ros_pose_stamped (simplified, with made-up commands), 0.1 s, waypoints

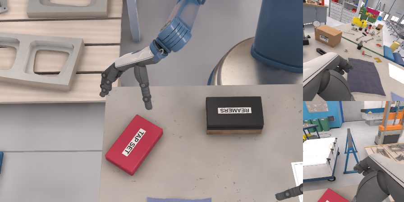R 688 -376 184, 59 8 -80, 4 -100 -7, 136, tips 21 -16 175, 30 149 177, 6 149 178, -18 150 173, -40 147 146. L 842 265 166, 61 -45 -66, -47 -87 16, 136, tips 21 15 175, 30 -148 177, 6 -149 178, -18 -150 173, -40 -147 146. Camera 1382 126 1629, -43 -25 -87, -42 91 -5
right_pose: {position: {x: 0.6877, y: -0.3758, z: 0.1845}, orientation: {x: -0.949, y: -0.010, z: -0.312, w: 0.038}}
right_gripper: {position: 0.1363}
right_thumb: {thumb_x: 0.0212, thumb_y: -0.0156, thumb_z: 0.1752}
right_index: {index_x: 0.0299, index_y: 0.1486, index_z: 0.1769}
right_middle: {middle_x: 0.0056, middle_y: 0.1492, middle_z: 0.1779}
right_ring: {ring_x: -0.0178, ring_y: 0.1498, ring_z: 0.1727}
right_little: {little_x: -0.0399, little_y: 0.1471, little_z: 0.1458}
left_pose: {position: {x: 0.8418, y: 0.2645, z: 0.1665}, orientation: {x: 0.889, y: -0.192, z: 0.378, w: 0.171}}
left_gripper: {position: 0.1363}
left_thumb: {thumb_x: 0.0213, thumb_y: 0.0154, thumb_z: 0.1753}
left_index: {index_x: 0.0299, index_y: -0.1484, index_z: 0.1770}
left_middle: {middle_x: 0.0057, middle_y: -0.1490, middle_z: 0.1779}
left_ring: {ring_x: -0.0178, ring_y: -0.1499, ring_z: 0.1726}
left_little: {little_x: -0.0399, little_y: -0.1470, little_z: 0.1459}

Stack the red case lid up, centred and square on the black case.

right_pose: {position: {x: 0.7021, y: -0.3541, z: 0.1660}, orientation: {x: -0.957, y: 0.010, z: -0.289, w: 0.026}}
right_thumb: {thumb_x: 0.0212, thumb_y: -0.0155, thumb_z: 0.1753}
right_index: {index_x: 0.0299, index_y: 0.1484, index_z: 0.1770}
right_middle: {middle_x: 0.0056, middle_y: 0.1491, middle_z: 0.1780}
right_ring: {ring_x: -0.0178, ring_y: 0.1497, ring_z: 0.1727}
right_little: {little_x: -0.0399, little_y: 0.1470, little_z: 0.1459}
left_pose: {position: {x: 0.8418, y: 0.2648, z: 0.1670}, orientation: {x: 0.889, y: -0.193, z: 0.379, w: 0.172}}
